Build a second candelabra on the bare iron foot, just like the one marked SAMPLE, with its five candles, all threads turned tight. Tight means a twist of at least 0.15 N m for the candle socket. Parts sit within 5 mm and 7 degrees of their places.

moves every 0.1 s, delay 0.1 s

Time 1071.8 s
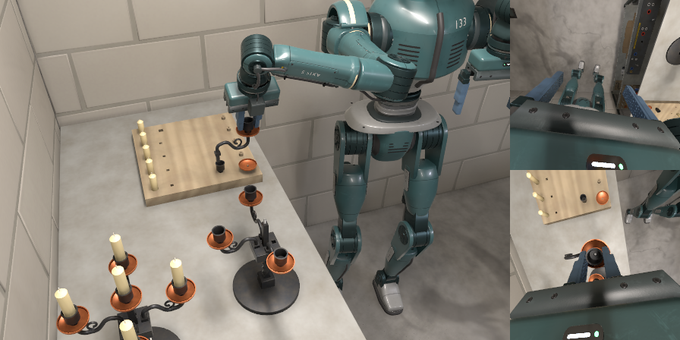C539 R492651475488595530595502531027e569620472 L618635462500600500401500489110e685593492

Re506472506
Re506461510
Re503459512
Re500459514
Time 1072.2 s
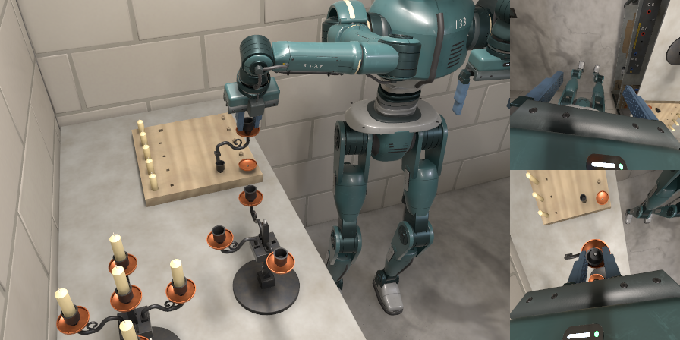C539 R492651475488595530595502531027e571609474 L618635462500600500401500489110e685594492

Re497459516
R501499500e494461517
Re490464518
R501499499e487465520
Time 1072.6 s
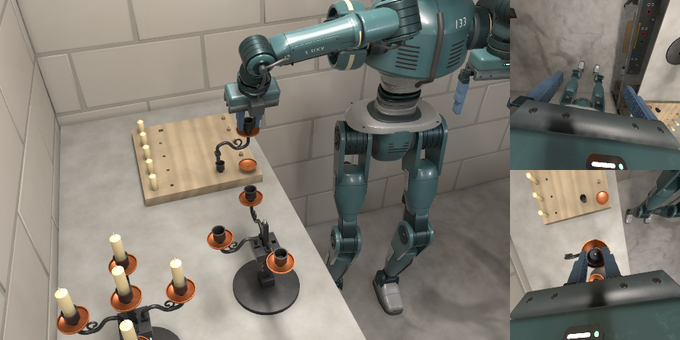C539 R492651476488595530595502531027e569592481 L618635462500600500401500489110e685593492

Re484467521
R500499499500499500500e481469522
Re479472522
Re478475522
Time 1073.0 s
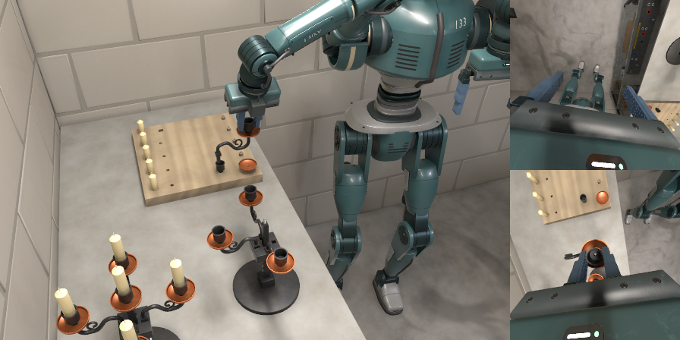C539 R492651475488594531595502531027e562577490 L618635462500600500401500489110e685593492

Re484484515
R501499500
hold
hold
